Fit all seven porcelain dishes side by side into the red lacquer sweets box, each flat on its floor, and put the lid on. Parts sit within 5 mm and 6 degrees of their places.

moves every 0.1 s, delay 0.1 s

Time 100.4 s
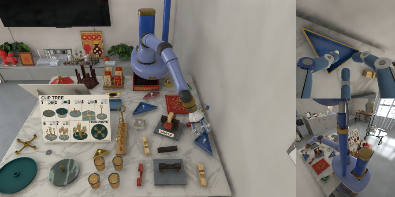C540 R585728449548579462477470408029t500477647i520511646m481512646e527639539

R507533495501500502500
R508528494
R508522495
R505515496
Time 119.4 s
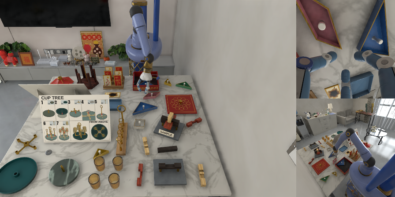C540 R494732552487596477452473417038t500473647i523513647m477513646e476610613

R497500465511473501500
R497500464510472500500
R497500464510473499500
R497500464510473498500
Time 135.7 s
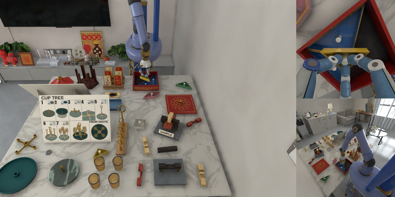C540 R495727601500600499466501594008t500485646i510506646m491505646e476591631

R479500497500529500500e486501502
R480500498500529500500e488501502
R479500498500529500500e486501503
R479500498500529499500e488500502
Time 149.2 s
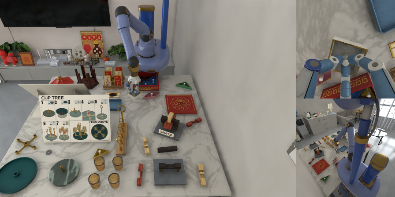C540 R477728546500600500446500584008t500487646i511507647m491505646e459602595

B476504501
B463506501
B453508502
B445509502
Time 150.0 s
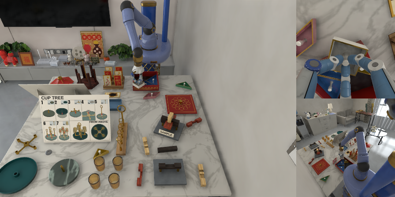C540 R484728584500600500445500583008t500487646i511507647m491505646e464602629

B443510502
B450508502
B462506501
B473504501
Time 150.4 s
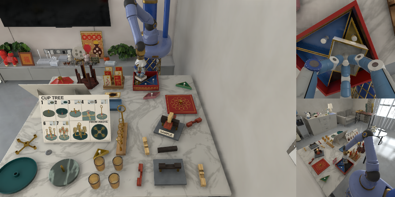C540 R488727607500600500444500583008t500487646i511507647m491506646e468602652

B486502500
hold
hold
hold
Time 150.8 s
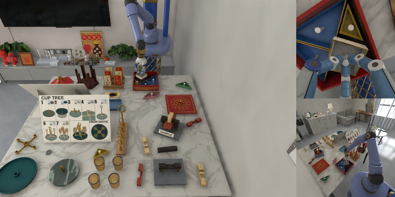C540 R488728611500600500444500583008t500487646i511507647m491506646e469602660

hold
R499501505
R498504508499501501500
R498509507
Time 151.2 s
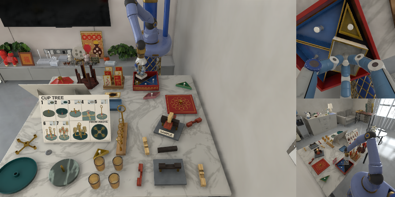C540 R488729613499600500445500583008t500487646i511507647m491506646e470602660

R500512502500500501500
R500513500
R500511500
R500508501
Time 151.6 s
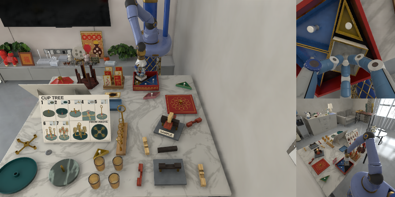C540 R488733614499600500445499583008t500487646i511507647m491506646e470604657

R501506500
R500506500
R500508500
R500511500
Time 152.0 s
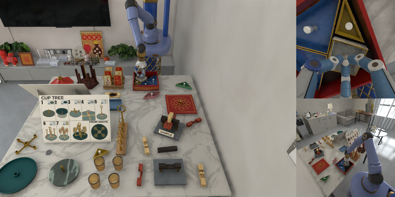C540 R488737614499600500445499584008t500487646i511507647m491506646e470606655

R500512500
R499511499
R498508497
R497504494
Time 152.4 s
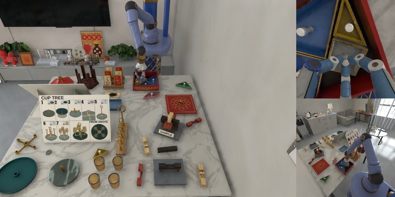C540 R487742613499600500445499584008t500487646i511507647m491506646e470609652

R495501493
R494499492
R495499493
R496501494
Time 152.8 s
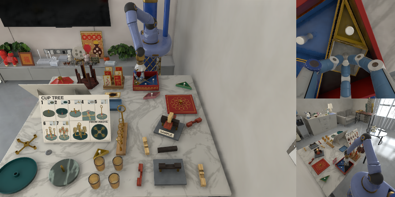C540 R485742610498600500445499583008t500487646i511507647m491506646e468611652

R497502496
hold
R500500499
hold
hold
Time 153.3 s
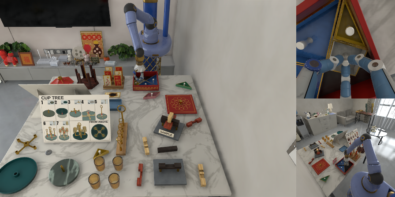C540 R485743609499600500445500583008t500487646i511507647m490506646e468612651

Rt499508496i490494494m508496496
R500499499t500503499i496498499m503499499
Rt500499500i501500500m499500500
R499497500t500498500i501500500m499500500
R500492500i502501499m499501499
R502486497500501500500t500498499m498501499
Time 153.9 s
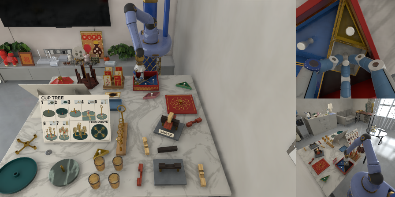C540 R485742609499600500445500583012t500485647i512508647m489506647e468612651

R507481489500503500500t500495500i505503500m494504500
R513481478501506500500t500489500i510505500m489506500
R519487466501509500500i510505500m490506500
R525494456501511499500t500493500m493504500
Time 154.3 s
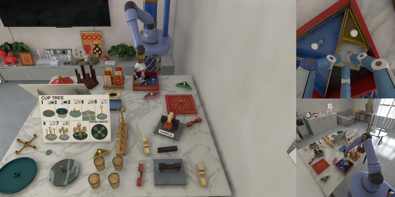C540 R487735604498600500449499586023t500480646i516510647m484510646e469609652

R528499451501512499500
R528500450501513500500
R528500451501513501500
R528500451501513500500
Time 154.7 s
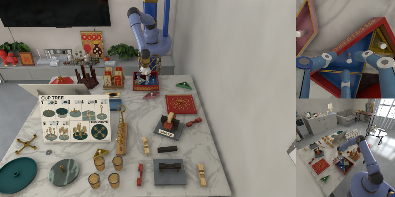C540 R499734582499600503466497594038t500473646i523514646m477513646e479622639

R525503455500512500500
R521507462500510501500
R514509475500506501500
R507510487499503500500
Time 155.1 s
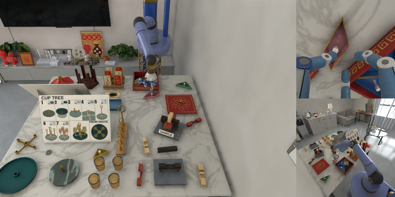C540 R508735566499600505481495598038t500473646i523514646m477514646e487633631

R502506495
R500502499
hold
hold
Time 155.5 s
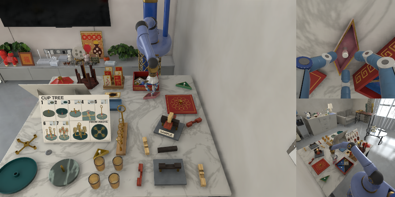C540 R510738563500600505483495598038t500473646i523514646m477514646e490637629

R500507500t500502500i498499500m502499500
R500515500t500504500i496498500m504498500
R500517500t500504500
R500513501t500504500i496498500m504497500
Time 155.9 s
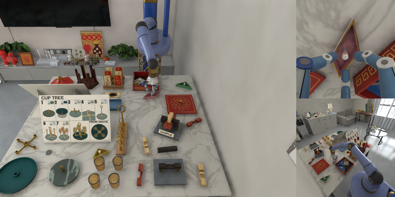C540 R510741563500600505483495598035t500475646i522513646m478513646e490639629

Rt500504500i496497500m504497500
R500502500t500504500i496497500m504497500
Rt500504500i496497500m504498500
Rt500504500i496498500m504498500
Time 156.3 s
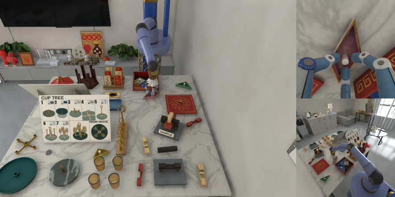C540 R510744563499600505483495598024t500480646i517510647m483510647e490641628

Rt500504500i496498500m504498500
Rt500504500i496498500m504498500
Rt500504500i496498500m504497500
Rt500502500i496497500m505497500
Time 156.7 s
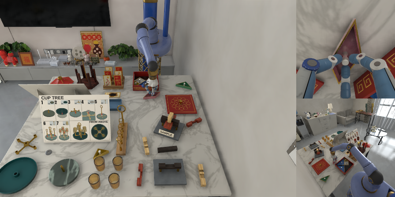C540 R510744563499600505483495598014t500484646i513508647m487507647e490641628

Rt500499500i499500500m505497500
Rt500502499i497498498m502499498
Rt500506498i493496496m506497496
R500500500t500509496i490494494m508496494
Rm508495495
Rt500507497
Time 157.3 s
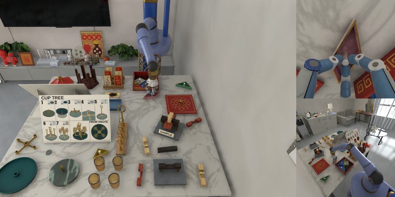C540 R510744563499600505483495598009t500486646i511507647m490506646e490641628

hold
hold
R500498500
R500491500
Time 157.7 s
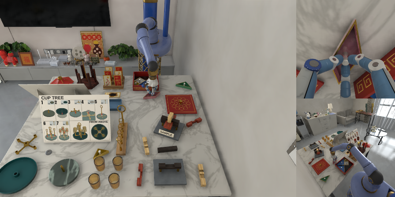C540 R510744563499600504483495598009t500486646i511507646m490505646e490641628

R500482501
R500469502
R499459506500501500500
R497461517t500508496i490493494m510495495
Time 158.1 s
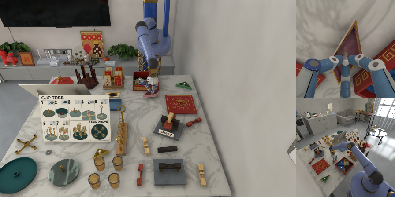C540 R510737563499600504483496598009t500486646i511507646m490505646e490636629

R495472530501502500500t500509496i489492494m511494494e491460518
R493486543501503500500t500510495i488492493
R493495552501503500500
R492499558501503500500
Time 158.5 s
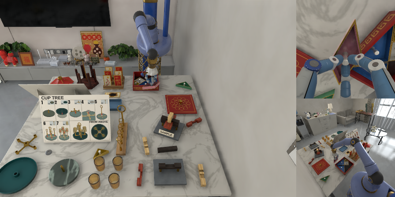C540 R508725577499600504487496599009t500487646i511506646m491505646e484616640

R491500559501504500500i488492493
R491500558501504499500
R491500557501503499500
R491500558501503500500
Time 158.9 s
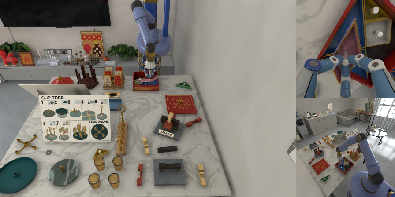C540 R505725602500600503492497600009t500487646i511507646m491505646e481602652

R492502556502504500500
R493509547
R495516536501502499500
R497519521
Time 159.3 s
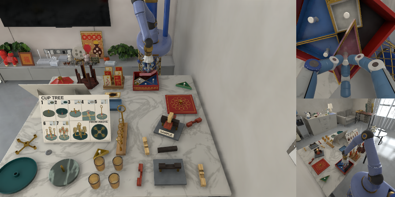C540 R502728623500600504496496600009t500487646i511507646m491505646e482596658

R499516509
R500510502
hold
R500500501
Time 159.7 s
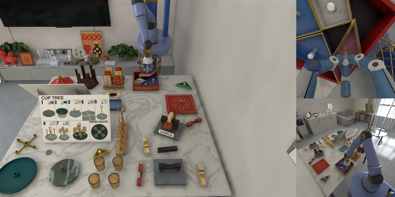C540 R501733627500600504497496600009t500487646i511507646m491505646e483598656

hold
R500500500500500501500
R502501503499501502500
R504502506498501502500
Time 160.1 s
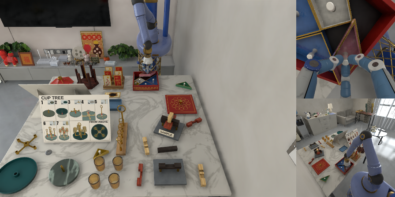C540 R501734627499600504497496600009t500487646i511507646m491505646e485597655

R504503506
R502504504
R501506501
R501508500
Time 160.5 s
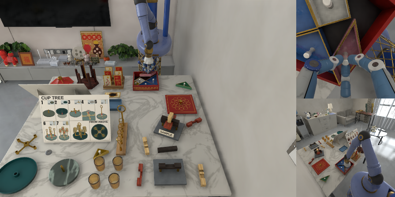C540 R503735629498600503498497600009t500487646i511507646m491505646e488597654

R500511500
R500512501
R501511501
R502508501
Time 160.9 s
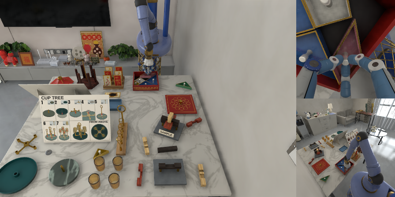C540 R503740629498600503498497600009t500487646i511506646m491505646e490601650

R503505501
R503503501
R502502501
hold
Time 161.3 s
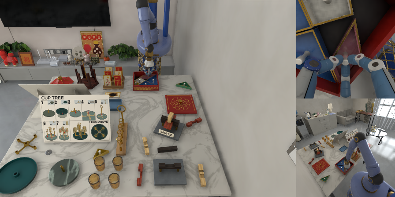C540 R504742629498600503498497600008t500487646i511506646m491505646e492602648

hold
Rt500508496i491493495m507495496
R500499501t500503499i497498499m503498499
Rt500499500i501500500m499500500
R501497500t500499500i501501500m499501500
R501492499t500499500i502501500m498501500
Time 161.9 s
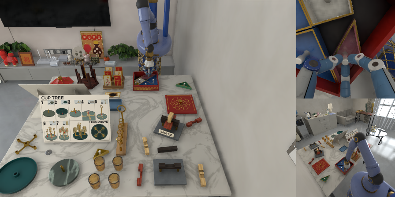C540 R504742629498600503498497600012t500484647i513506647m489505646e492601648

R503487498500499500500t500498499i502502499m498502499
R511484495500497500500t500495499i504503499m494504500
R522483491500495500500t500489500i509506500m489507500
R534488486500493500500i509506500m489506500
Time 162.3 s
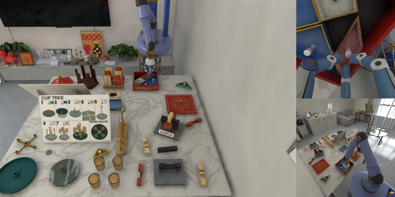C540 R509736627498600502494497600023t500479646i517510646m484509646e491598652

R543495482500490499500m492505500
R549499480500488499500m496502501
R550500480499488499500
R550500481499488499500
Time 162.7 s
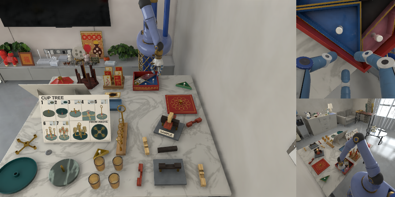C540 R525734620498600502480497598038t500473647i523514646m477513646e496600648

R549500481499489499500
R549499480499489499500
R549499480499488499500
R549500480499488499500
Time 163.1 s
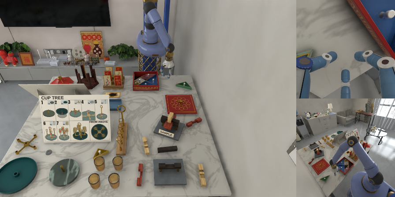C540 R548734610498600501462498592038t500473647i524514646m476513647e507609640

R549500480499488499500
R549500480499488499500
R548500481499489499500
R543504483499490499500
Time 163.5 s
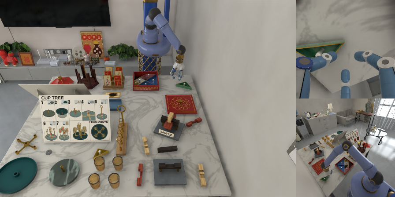C540 R569734602499600501446499584038t500473647i524514646m476513647e517619634

R535507486499492499500
R523509491499495499500
R512508496499497500500
R504505498
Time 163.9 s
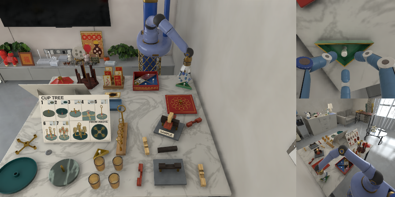C540 R579737598500600501440499580038t500473647i524514646m476513647e523626632

R501502499
hold
hold
R498507500500500499500t500503500i498499500m503499500
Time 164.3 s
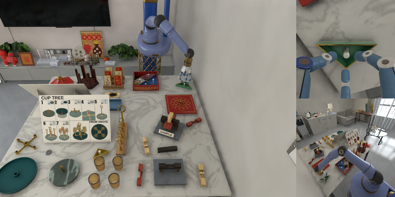C540 R580738597499600500439499579038t500473647i524514646m476513647e525627631

R497515501t500505500i496498500m505497500e503505499
R498517501t500505500m505497500e504507499
R500512500t500505500i496498500m505497500
R499506499t500505500i496498500m505497499
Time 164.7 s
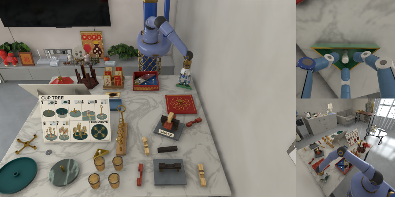C540 R579744598500600500439500579029t500478647i520512646m481511647e526629631

R499502500t500505500i497498500m505497499
Rt500505500i496497500m505497500
Rt500505500i496497500m504498500
R500500500t500503500m504498500
